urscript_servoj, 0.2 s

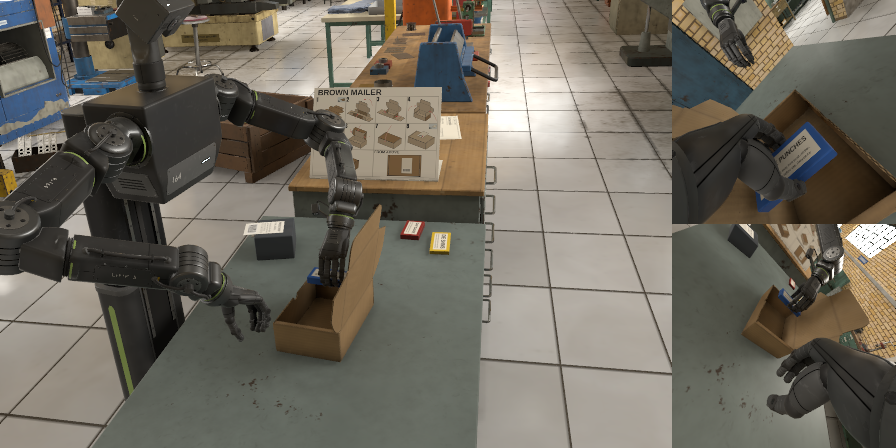R joints 51 83 -76 119 97 -38 -54, 399 -275 172, 16 -5 -99, 25 97 0, 25, tips 12 20 105, 18 58 105, 3 58 105, -11 58 102, -23 60 92. L joints 57 42 -84 103 82 -47 -35, 428 58 113, 1 0 -100, -5 100 0, 45, tips 13 -9 105, 17 -66 105, 4 -66 105, -10 -66 103, -23 -62 91. Torso joints 829. Base. Camera 1020 -1177 900, -38 82 -43, 92 39 -6
servoj([0.8922, 1.4481, -1.3316, 2.0843, 1.6920, -0.6584, -0.9503]) # right
rq_move(176) # right
set_thumb([0.012, 0.020, 0.105]) # right
set_index([0.018, 0.058, 0.105]) # right
set_middle([0.003, 0.058, 0.105]) # right
set_ring([-0.011, 0.058, 0.102]) # right
set_little([-0.023, 0.060, 0.092]) # right
servoj([0.9895, 0.7377, -1.4682, 1.8025, 1.4326, -0.8170, -0.6043]) # left
rq_move(114) # left
set_thumb([0.013, -0.009, 0.105]) # left
set_index([0.017, -0.066, 0.105]) # left
set_middle([0.004, -0.066, 0.105]) # left
set_ring([-0.010, -0.066, 0.103]) # left
set_little([-0.023, -0.062, 0.091]) # left
set_torso([0.829])
set_base([0.000, 0.000, 0.0000])

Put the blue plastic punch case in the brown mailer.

set_thumb([0.013, 0.020, 0.105]) # right
set_middle([0.003, 0.059, 0.105]) # right
set_little([-0.023, 0.059, 0.092]) # right
servoj([0.9556, 0.7181, -1.4781, 1.7553, 1.4242, -0.7868, -0.6404]) # left
rq_move(160) # left
set_thumb([0.013, -0.032, 0.101]) # left
set_index([0.017, -0.055, 0.104]) # left
set_middle([0.003, -0.058, 0.104]) # left
set_ring([-0.011, -0.063, 0.102]) # left
set_little([-0.023, -0.063, 0.091]) # left
set_base([0.000, 0.000, -0.0001])
